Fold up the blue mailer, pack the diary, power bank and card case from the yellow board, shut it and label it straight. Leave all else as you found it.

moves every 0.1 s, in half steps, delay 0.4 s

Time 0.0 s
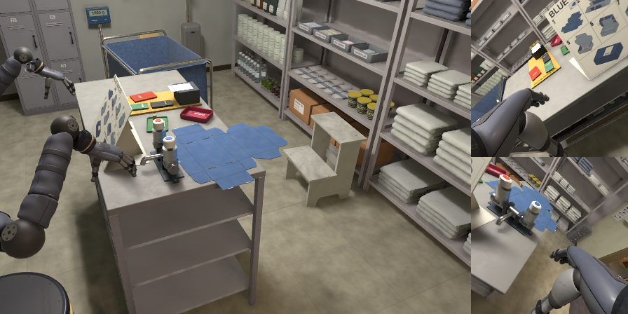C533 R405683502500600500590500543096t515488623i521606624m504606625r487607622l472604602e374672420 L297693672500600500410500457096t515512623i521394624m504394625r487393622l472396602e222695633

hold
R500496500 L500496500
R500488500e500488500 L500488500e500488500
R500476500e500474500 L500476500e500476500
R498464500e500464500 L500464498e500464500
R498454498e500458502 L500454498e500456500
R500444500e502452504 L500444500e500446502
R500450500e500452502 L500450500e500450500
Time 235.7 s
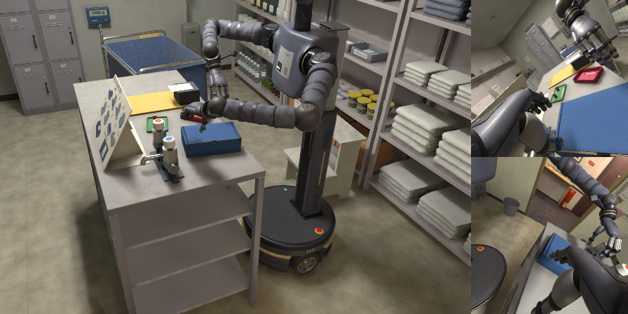C533 R489689661509599505526502404096t515488623i521604625m504607625r487607621l472603603e472636760 L462688599476593529558537428062t515492624i521415626m504415625r487414622l472412609e561650541

Lt500515500i496485499m501535472r501538478l504530496
Lt500517498i495484497m502534457r502541458l507548474
Lt500513498m502521464r503528455l505540455
Lr502510469l503518456
Lm500502493l500502476
Lm500500495l500499494
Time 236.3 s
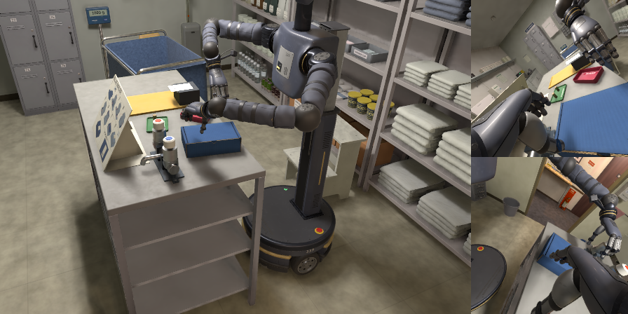C533 R489689661509599505526502404096t515488623i521604625m504607625r487607621l472603603e472636760 L462688599476593529558537428065t515503625i518403626m504443607r487442610l474432609e561650541

Lm500500496r500500498l501500498
Lr500499496l500499498
Lr500500498l501500498 B500500492
Lr500500498l500499499 B500500476
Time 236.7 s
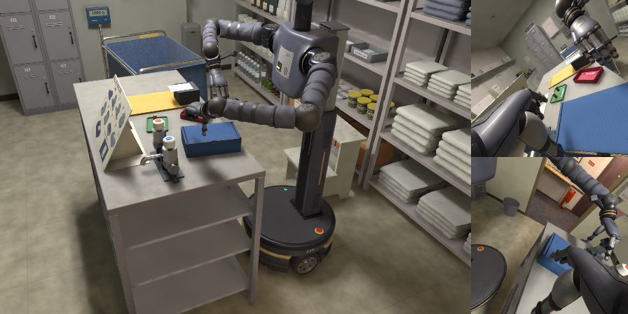C533 R489689661509599505526502404096t515488623i521604625m504607625r487607621l472603603e472636760 L462688599476593529558537428072t515512623i515395624m506457578r490460570l479462562e561650541

R500500502 Lr500500499 B500500457
L498500506 B500500443
R498500506 B500500436
R500500504 L498500504500502500500 B500500435
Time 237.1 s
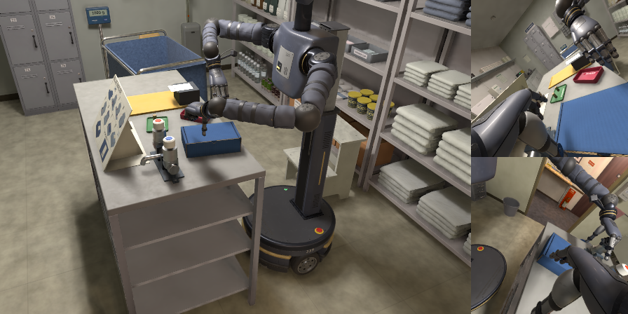C533 R489689662509599505525502403096t515488623i521604625m504607625r487607621l472603603e475636763 L461688600477593529557538427072t515513623i515395624m506457575r490460567l479461560e557650542

L500498500 B500500441
B500500451
B500500467
L502500496 B500500485
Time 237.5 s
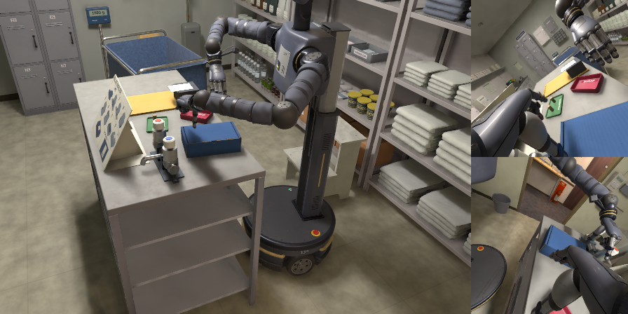C533 R487689679510599503508502400096t515488623i521604625m504607625r487607621l472603603e492636782 L450688622482593533544537418072t515512623i515395624m506457575r490460566l479461560e533650549

R500500496 L502500494500498500500
hold
hold
L500500502
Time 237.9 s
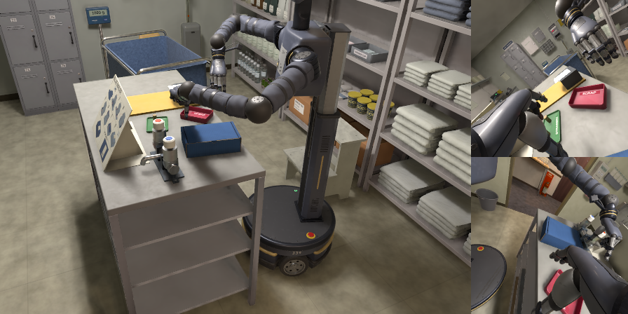C533 R488689691510599501495502400096t515488623i521604625m504607625r487607621l472603603e504636791 L444687640487593535532537413072t515512623i515395624m506457575r490460566l479461560e519650555

hold
hold
hold
hold
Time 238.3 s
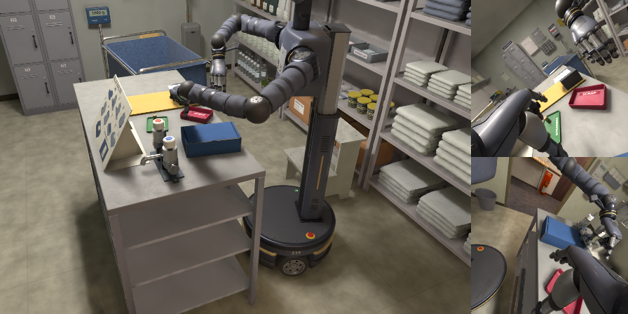C533 R488689690510599502495502400096t515488623i521604625m504607625r487607621l472603603e503636790 L444688639486593535533538413072t515512623i515395624m506457575r490460566l479461560e520650555

hold
hold
hold
hold
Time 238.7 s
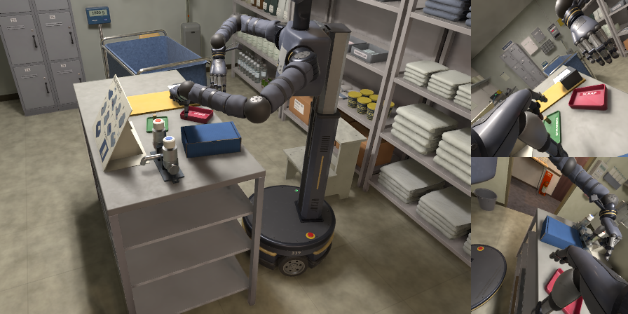C533 R488689691510599502495502400096t515488623i521604625m504607625r487607621l472603603e503636790 L444688639486593535533538413072t515512623i515395624m506457575r490460566l479461560e520650555

hold
Rt500511502i500494501m500494500r500494500l500495502 L493500518506500502500t500494502i500512502
Rt500517502i500488501m500488500r500488500l500490505 L482500539510502504500t500488502i500518502
Rm500488500r500488500l500490505 L471504561516502505500t500489501i500517501
Rt500511500i500494499m500488500r500488500l500488503 L465504576520502507500t500489500i500512500
